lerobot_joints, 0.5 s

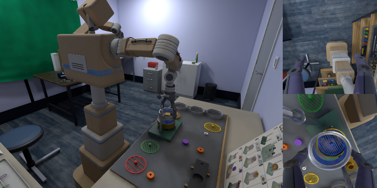R joints 71 110 -100 127 -64 -12 42, 123 -522 142, 0 -1 -100, 46 89 -1, 108, tips 0 -63 146, 0 61 147. L joints 128 10 -120 90 -68 37 -103, 411 149 352, 0 0 -100, 0 -100 0, 126, tips 0 75 146, 0 -74 147. Torso joints 607. Base. Camera -599 -846 590, 74 55 -38, 59 -81 0
{"right_j1.pos": 71.5, "right_j2.pos": 110.1, "right_j3.pos": -100.0, "right_j4.pos": 127.3, "right_j5.pos": -63.9, "right_j6.pos": -11.6, "right_j7.pos": 41.6, "right_grip.pos": 85, "right_thumb_x.pos": 0.0, "right_thumb_y.pos": -63.4, "right_thumb_z.pos": 146.5, "right_index_x.pos": 0.0, "right_index_y.pos": 60.8, "right_index_z.pos": 147.4, "left_j1.pos": 127.9, "left_j2.pos": 9.8, "left_j3.pos": -119.8, "left_j4.pos": 89.5, "left_j5.pos": -68.0, "left_j6.pos": 37.2, "left_j7.pos": -102.9, "left_grip.pos": 100, "left_thumb_x.pos": 0.0, "left_thumb_y.pos": 74.6, "left_thumb_z.pos": 146.0, "left_index_x.pos": 0.0, "left_index_y.pos": -74.1, "left_index_z.pos": 146.5, "t1.pos": 606.6, "forward.pos": 0.0, "left.pos": 0.0, "turn_left.pos": 0.0}

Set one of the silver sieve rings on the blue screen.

{"right_j1.pos": 70.7, "right_j2.pos": 109.2, "right_j3.pos": -102.8, "right_j4.pos": 127.6, "right_j5.pos": -60.6, "right_j6.pos": -13.5, "right_j7.pos": 42.6, "right_grip.pos": 73, "right_thumb_x.pos": 0.0, "right_thumb_y.pos": -49.0, "right_thumb_z.pos": 147.9, "right_index_x.pos": 0.0, "right_index_y.pos": 39.5, "right_index_z.pos": 148.7, "left_j1.pos": 128.0, "left_j2.pos": 9.9, "left_j3.pos": -119.7, "left_j4.pos": 89.7, "left_j5.pos": -68.0, "left_j6.pos": 37.1, "left_j7.pos": -102.7, "left_grip.pos": 100, "left_thumb_x.pos": 0.0, "left_thumb_y.pos": 74.6, "left_thumb_z.pos": 146.0, "left_index_x.pos": 0.0, "left_index_y.pos": -74.1, "left_index_z.pos": 146.5, "t1.pos": 606.6, "forward.pos": -0.2, "left.pos": 0.0, "turn_left.pos": 0.0}
